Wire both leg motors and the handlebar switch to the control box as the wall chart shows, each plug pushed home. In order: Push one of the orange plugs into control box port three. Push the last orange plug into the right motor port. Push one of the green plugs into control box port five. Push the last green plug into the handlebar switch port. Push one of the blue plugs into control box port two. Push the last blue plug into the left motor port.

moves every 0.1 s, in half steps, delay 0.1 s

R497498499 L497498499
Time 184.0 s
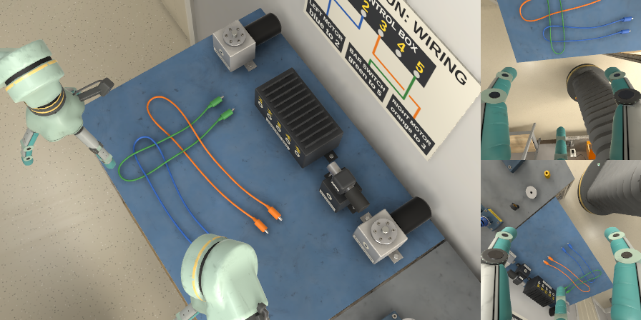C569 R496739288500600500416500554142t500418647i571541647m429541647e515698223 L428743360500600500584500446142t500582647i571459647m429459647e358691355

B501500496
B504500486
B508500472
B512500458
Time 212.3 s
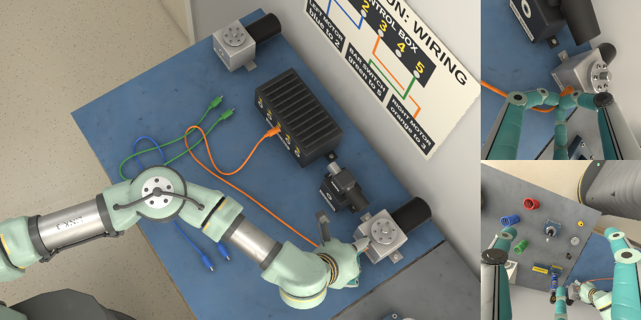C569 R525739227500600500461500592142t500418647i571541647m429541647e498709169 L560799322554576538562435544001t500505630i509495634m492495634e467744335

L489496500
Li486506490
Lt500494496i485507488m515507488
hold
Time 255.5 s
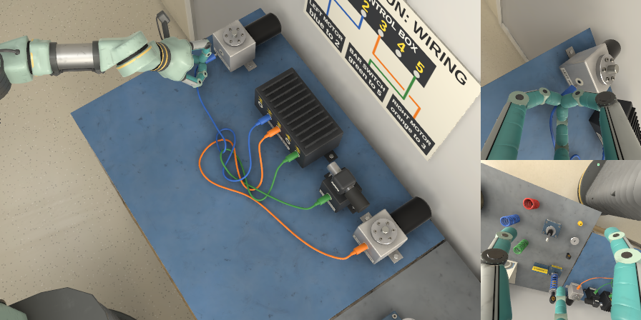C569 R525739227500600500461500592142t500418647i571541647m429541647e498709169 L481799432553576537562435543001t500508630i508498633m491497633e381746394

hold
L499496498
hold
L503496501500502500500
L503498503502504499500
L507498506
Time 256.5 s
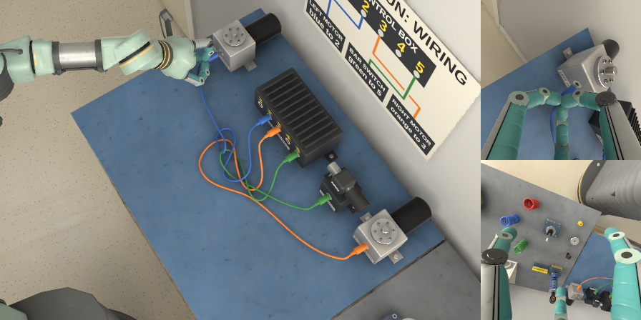C569 R525739227500600500461500592142t500418647i571541647m429541647e498709169 L483799433554575537563434542001t500508630i508498633m491497633e382747394

L515492504
L518490506t500496498i488505491m512505492
L520490507t500495497i487506490m513506490
L522492510i485507489m514507489
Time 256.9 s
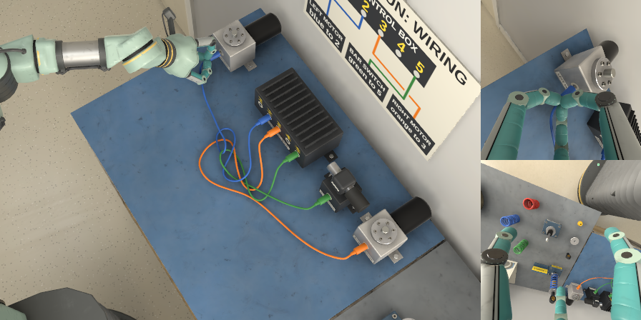C569 R525739227500600500461500592142t500418647i571541647m429541647e498709169 L484799434554576537563435542001t500507630i508497634m491496633e385746394

L523492512
L522492510
L513490505
L506492499
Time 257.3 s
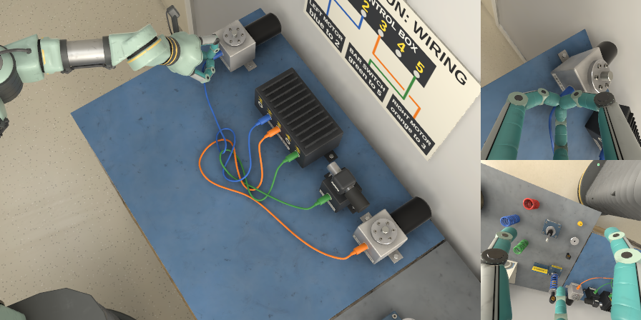C569 R525739227500600500461500592142t500418647i571541647m429541647e498709169 L486799435554576537563435542001t500506629i508495634m491495633e387746394

L498494494
L494494492
L492494491t500496497
hold
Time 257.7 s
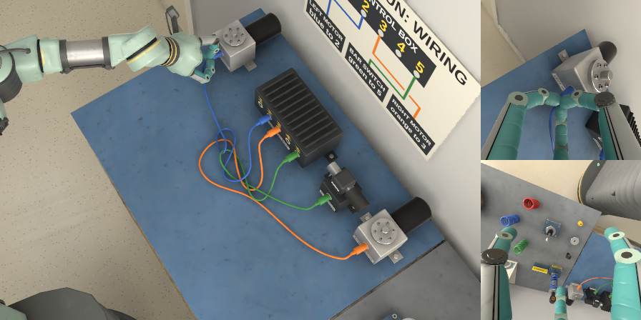C569 R525739227500600500461500592142t500418647i571541647m429541647e498709169 L486799435554576537563435542001t500507630i508496634m491496633e386746394

hold
hold
L496494495
hold
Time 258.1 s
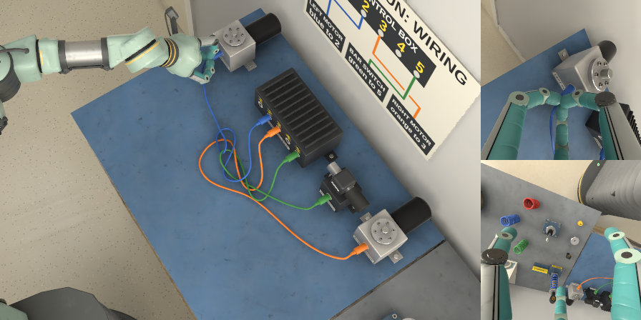C569 R525739227500600500461500592142t500418647i571541647m429541647e498709169 L485799434554575537563434542001t500507630i508497634m491497634e385747394

hold
L496494495t500496497i487506489m513505490
L493494494t500501499i495501494m506501494
Lt500507502i503496498m497496498
L492492492t500509502i507494499m494494499
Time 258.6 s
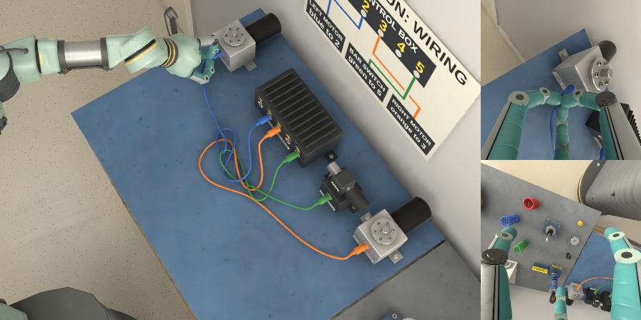C569 R525739227500600500461500592142t500418647i571541647m429541647e498709169 L485799434554575537563434542002t500509630i508498633m491498633e385747394

L492482492i507494500m494493500
L491470493m495495501
L478448485m498498500
L461428475t500504500i503498500m497498500
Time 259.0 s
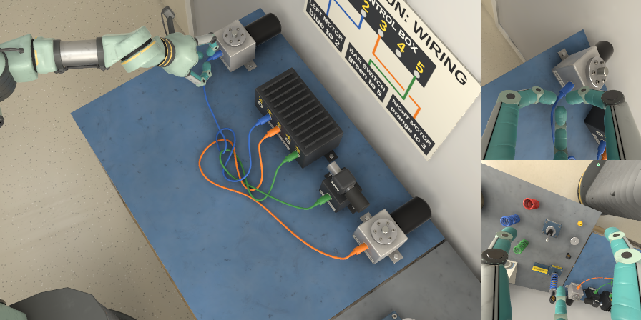C569 R525739227500600500461500592142t500418647i571541647m429541647e498709169 L484796433554575537563434542018t500517632i515491633m485491633e384746394

L442416462t500508500i507496500m493497500
L431414456m494497500
L424416450
L424420450
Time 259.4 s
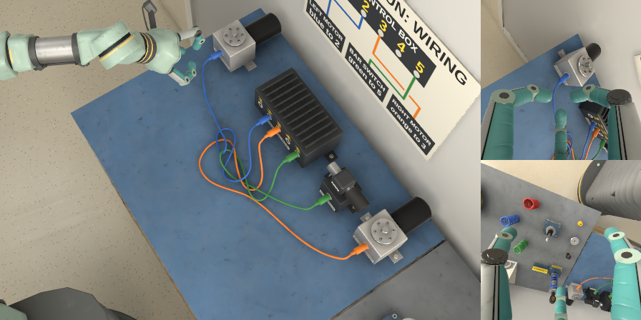C569 R525739227500600500461500592142t500418647i571541647m429541647e498709169 L475783427555575537562434542032t500524633i521488633m479488632e374744394

L427426451
L433434455
L448450466
L466468476
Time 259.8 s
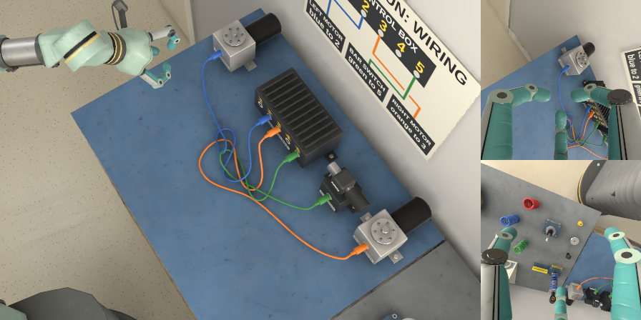C569 R525739227500600500461500592142t500418647i571541647m429541647e498709169 L463771419555575537562434542034t500525632i522487633m479488632e363744392

L484484487
hold
hold
hold
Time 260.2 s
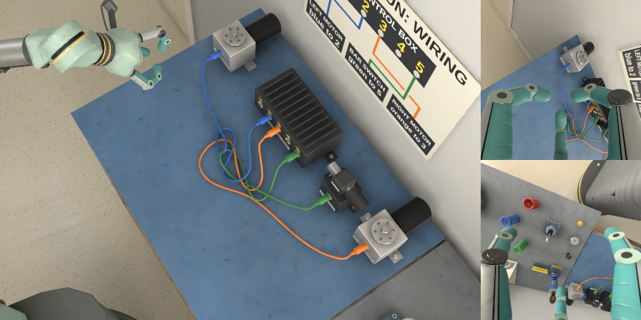C569 R525739227500600500461500592142t500418647i571541647m429541647e498709169 L460769417554575537563434542034t500525632i522487633m479488632e360744391

hold
hold
hold
hold
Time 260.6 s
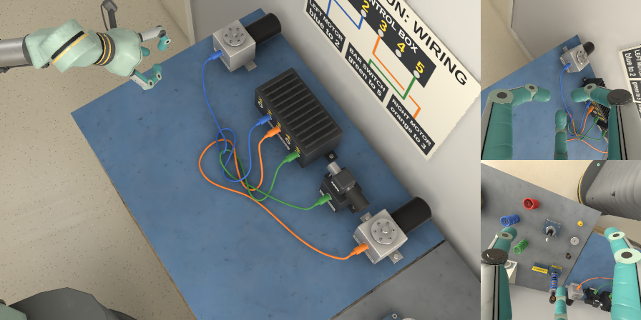C569 R525739227500600500461500592142t500418647i571541647m429541647e498709169 L460769418554575537563434542034t500525632i522487633m479488632e360744391

hold
hold
hold
hold
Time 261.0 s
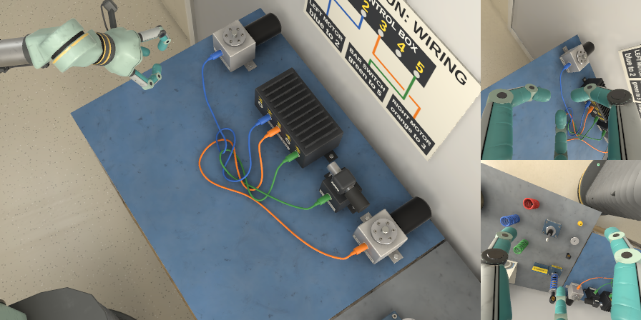C569 R525739227500600500461500592142t500418647i571541647m429541647e498709169 L460769418554575537563434542034t500525632i522487633m479488632e360744391

done
